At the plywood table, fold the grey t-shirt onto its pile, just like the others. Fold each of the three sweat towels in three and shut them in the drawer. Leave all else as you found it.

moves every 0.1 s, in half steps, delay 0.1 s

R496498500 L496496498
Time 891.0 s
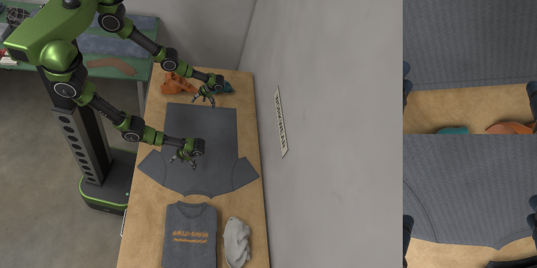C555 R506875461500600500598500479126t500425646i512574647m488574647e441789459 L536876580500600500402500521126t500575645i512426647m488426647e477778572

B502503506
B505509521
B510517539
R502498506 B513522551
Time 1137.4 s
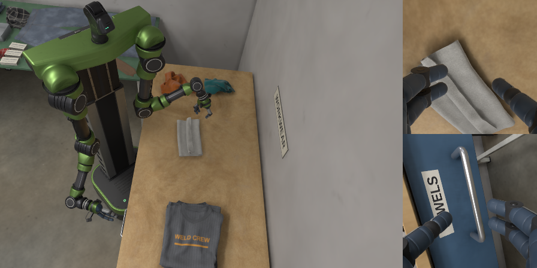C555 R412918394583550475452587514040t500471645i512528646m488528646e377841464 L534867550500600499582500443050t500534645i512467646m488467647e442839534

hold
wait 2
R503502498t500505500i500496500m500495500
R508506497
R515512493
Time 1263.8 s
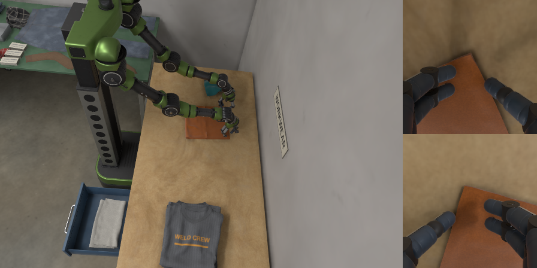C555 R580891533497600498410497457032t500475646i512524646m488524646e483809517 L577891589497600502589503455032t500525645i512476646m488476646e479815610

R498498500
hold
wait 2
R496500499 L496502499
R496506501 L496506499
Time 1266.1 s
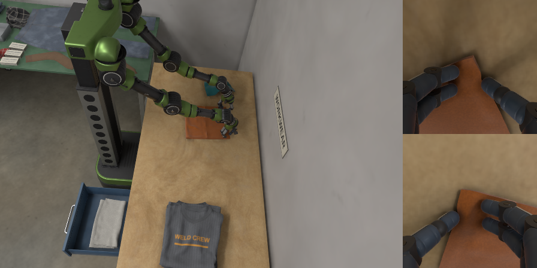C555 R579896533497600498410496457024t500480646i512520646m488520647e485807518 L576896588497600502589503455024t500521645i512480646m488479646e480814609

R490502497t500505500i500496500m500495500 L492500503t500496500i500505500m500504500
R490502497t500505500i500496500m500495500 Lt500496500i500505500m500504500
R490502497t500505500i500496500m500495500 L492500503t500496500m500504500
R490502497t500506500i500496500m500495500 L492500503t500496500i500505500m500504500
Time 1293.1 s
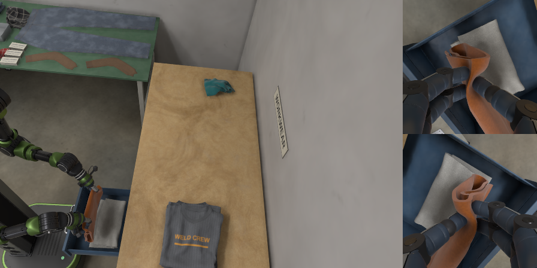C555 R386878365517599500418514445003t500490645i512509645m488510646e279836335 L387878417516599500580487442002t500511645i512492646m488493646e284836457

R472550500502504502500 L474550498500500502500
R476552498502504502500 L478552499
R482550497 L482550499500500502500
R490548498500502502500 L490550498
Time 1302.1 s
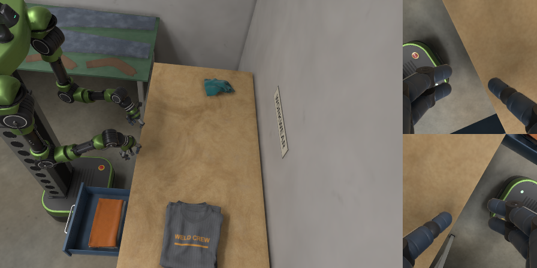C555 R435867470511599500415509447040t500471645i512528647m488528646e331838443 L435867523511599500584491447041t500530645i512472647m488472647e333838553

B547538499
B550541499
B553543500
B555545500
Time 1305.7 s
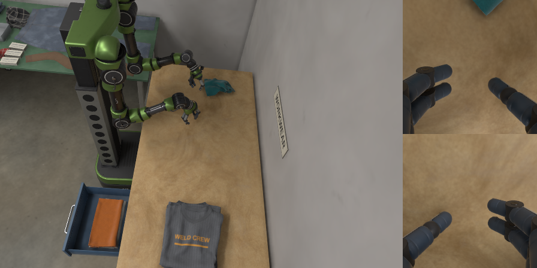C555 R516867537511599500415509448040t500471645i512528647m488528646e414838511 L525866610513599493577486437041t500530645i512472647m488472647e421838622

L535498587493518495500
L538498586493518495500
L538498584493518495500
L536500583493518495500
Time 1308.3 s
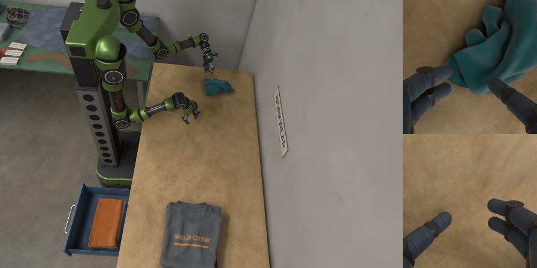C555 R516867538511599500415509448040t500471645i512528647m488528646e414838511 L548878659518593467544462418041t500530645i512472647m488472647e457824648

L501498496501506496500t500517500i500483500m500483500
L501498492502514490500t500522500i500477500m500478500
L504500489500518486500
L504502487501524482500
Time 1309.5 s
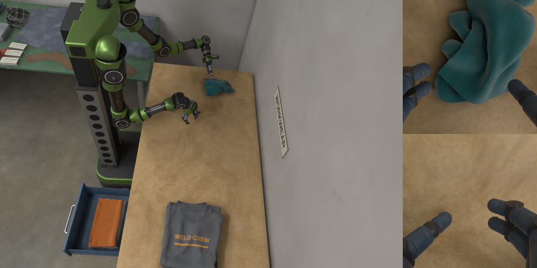C555 R516867538511599500415509448040t500471645i512528647m488528646e414838511 L552880654529588462503460408087t500553645i512448647m488448647e461821649

L508512487507522481500
L508514487507522481500
L510516490508520479500
L510520492510520479500
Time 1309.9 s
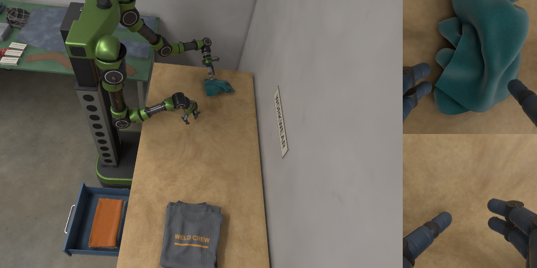C555 R516867538511599500415509448040t500471645i512528647m488528646e414838511 L553883653534586462487464408087t500553645i512448647m488448647e463820649

L508524491509518481500
L508522491507516483500
L506520491506512487500
L503516492504510490500
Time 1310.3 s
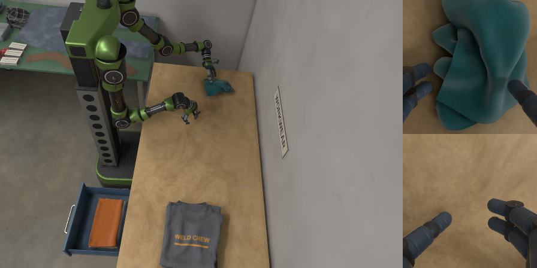C555 R516867538511599500415509448040t500471645i512528647m488528646e414838511 L555887651539584462475470408088t500553645i512448647m488448647e465819649

L501514492503506492500
L501512494503504494500
L499510494503504496500
L499506496
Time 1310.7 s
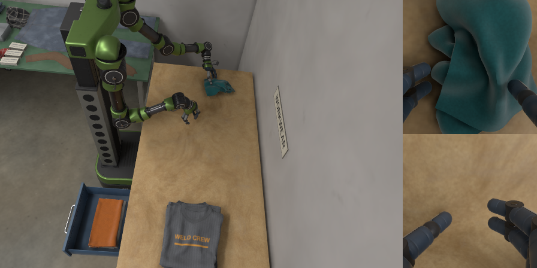C555 R516867538511599500415509448040t500471645i512528647m488528646e414838511 L556889650541583462470473408088t500553645i512448647m488448647e466818650

L499502496
L498500498500500498500
hold
L498498498
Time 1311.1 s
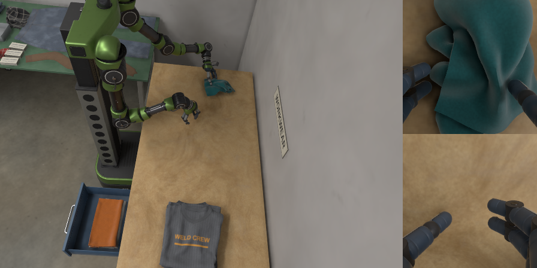C555 R516867538511599500415509448040t500471645i512528647m488528646e414838511 L556890650542583462469474409088t500553645i512448647m488448647e467817650

hold
hold
L495498491502502500500
L493498483502504498500
L490498476502506498500
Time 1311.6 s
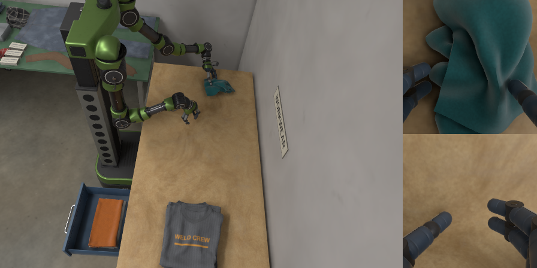C555 R516867538511599500415509448040t500471645i512528647m488528646e414838511 L556890650542583462468474409088t500553645i512448647m488448647e466818649

L489498472503506496500
L489496472503506496500
L490496474505506497500
L490494476505506497500
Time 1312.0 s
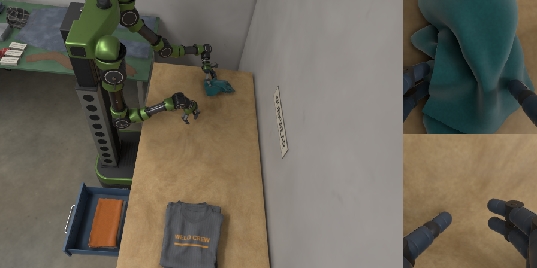C555 R516867538511599500415509448040t500471645i512528647m488528646e414838511 L554890645542583462465476409088t500553645i512448647m488448647e464820647

L492490478503506496500
L491488482
L493482484
L492478488
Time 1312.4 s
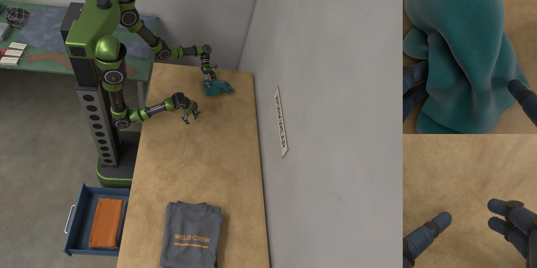C555 R516867538511599500415509448040t500471645i512528647m488528646e414838511 L553889642542582462462478410088t500553645i512448647m488448647e461823644

L492476488
L494476491
L493476493
L493480495
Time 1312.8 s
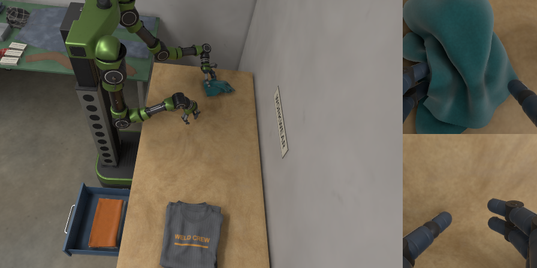C555 R516867538511599500415509448040t500471645i512528647m488528646e414838511 L553885641542582462462478410088t500553645i512448647m488448647e459824643

L495484495
L496490497
hold
hold
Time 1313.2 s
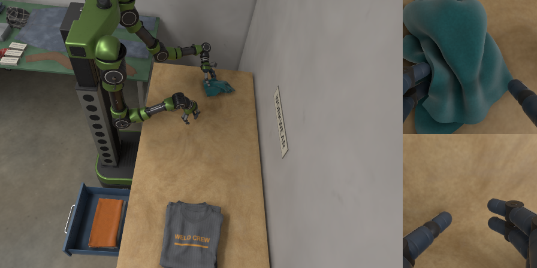C555 R516867538511599500415509448040t500471645i512528647m488528646e414838511 L552883640542582462462478410088t500553645i512448647m488448647e458825642

L498498502500502500500t500495500i500504500m500504500
L497498506500502502500t500488500i500511500m500511500
L495498507t500488500i500511500m500512500
L495500507498502502500t500488500i500512500m500512500
L495500507t500488500i500512500m500512500
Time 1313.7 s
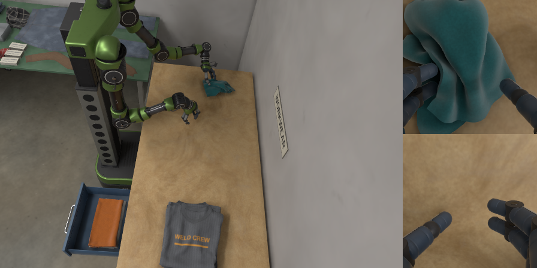C555 R516867538511599500415509448040t500471645i512528647m488528646e414838511 L552883641541583462461478411067t500542645i512457647m488458647e458825643

L497500508498502502500t500488500i500512500m500512500
L497498508498500502500t500488500i500512500m500512500
L497500508498500502500t500489500i500512500m500512500
L497500508498500502500t500496499i500503499m500503499
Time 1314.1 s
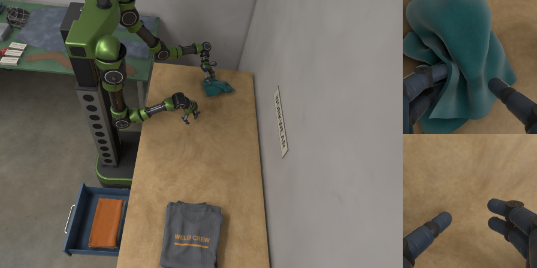C555 R516867538511599500415509448040t500471645i512528647m488528646e414838511 L551883642540582460461476411039t500528645i512471647m488472647e459824644

L497500508498502502500t500487496i500510497m500510497
L497500508498502502500t500498500i500502500m500502500
L495500507498502502500t500491498i500508499m500508499
L495500507498502502500t500504502i500500501m500500501
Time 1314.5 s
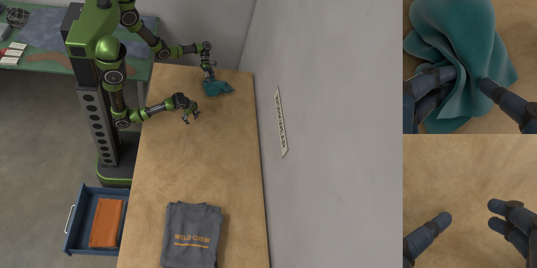C555 R516867538511599500415509448040t500471645i512528647m488528646e414838511 L551884644539582458460474412024t500519644i512478646m488479646e460823645

L495500507498502502500t500499500i500502500m500501500
L497500508498502502500t500495499i500504499m500504499
L497500508498500502500t500494498m500504499
L499500508498500502500t500497500i500502500m500502500
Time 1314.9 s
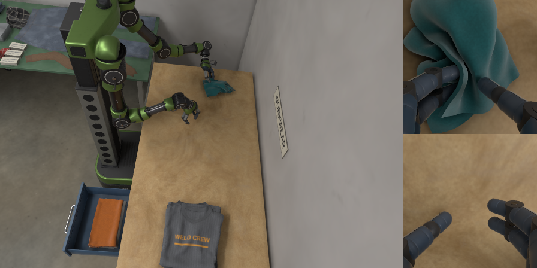C555 R516867538511599500415509448040t500471645i512528647m488528646e414838511 L551884645538582457460473413017t500516644i512482645m488482645e462822646

L499500506t500501501
L501500506
L501500506
L503500507t500501501i500499501
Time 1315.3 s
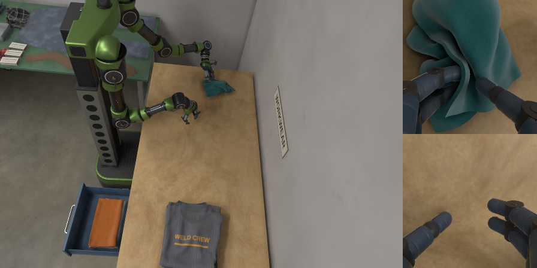C555 R516867538511599500415509448040t500471645i512528647m488528646e414838511 L551885646537582456460471413015t500515644i512483646m488483646e463821648

L501500506t500502501m500499501
hold
hold
hold
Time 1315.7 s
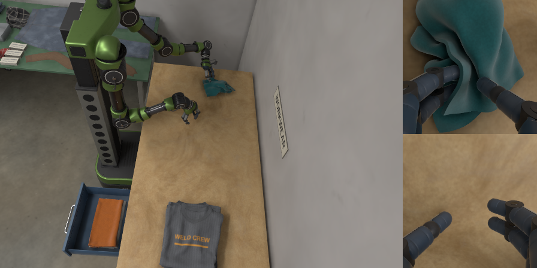C555 R516867538511599500415509448040t500471645i512528647m488528646e414838511 L551885648537582456460471413018t500517645i512481647m488482647e464820648

hold
L498498502t500494498i500505498m500505498
L497500506t500485494i500512496m500512496
L496500510t500476488i500519492m500519492
L496500510t500478488i500518492m500518492
L494500509t500483491i500515494m500515494
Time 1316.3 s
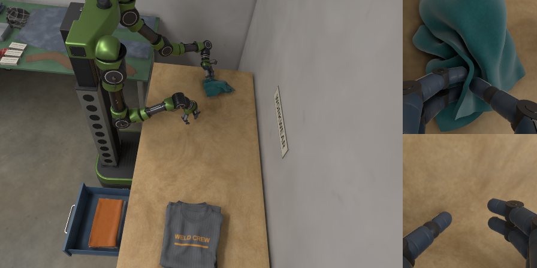C555 R516867538511599500415509448040t500471645i512528647m488528646e414838511 L551885648537582456460471413000t500506641i512490644m488491644e464819649

L494500509
L497498508i500515494
Lt500483491m500514494
L500498502i500516493
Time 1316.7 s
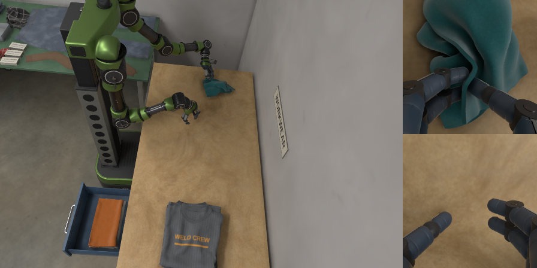C555 R516867538511599500415509448040t500471645i512528647m488528646e414838511 L551886650537582456460471413000t500505641i512491644m488492644e464819650

hold
Lt500482490m500515493
hold
hold
Li500517493
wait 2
L496494497i500517492
L496488497500500498500m500516493
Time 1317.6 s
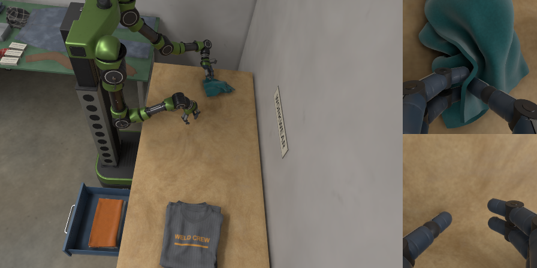C555 R516867538511599500415509448040t500471645i512528647m488528646e414838511 L551886650537582456460471413000t500505642i512491645m488493644e465818650

L499478496503500496500
L499468494503500494500t500481489
L497456491506500491500
L496446489506500489500
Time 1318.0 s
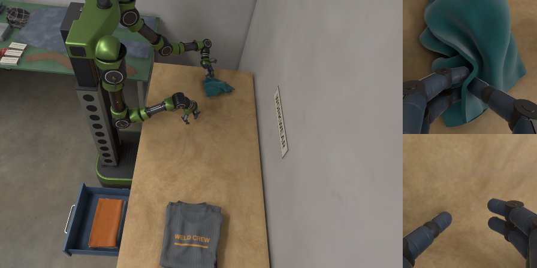C555 R516867538511599500415509448040t500471645i512528647m488528646e414838511 L551883650539582457460473413000t500505642i512491645m488493644e463820649

L498434487506500487500
L499426484507502485500
L500422480507502483500
L500420478509502481500
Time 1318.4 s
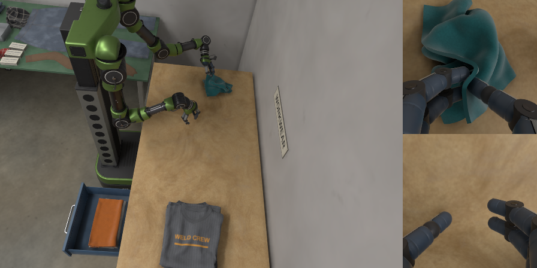C555 R516867538511599500415509448040t500471645i512528647m488528646e414838511 L551874649544580460458479412000t500505642i512491645m488493644e458824646

L500422476509502481500
L500422476509502481500
L501424472509502481500
L503424470510502479500
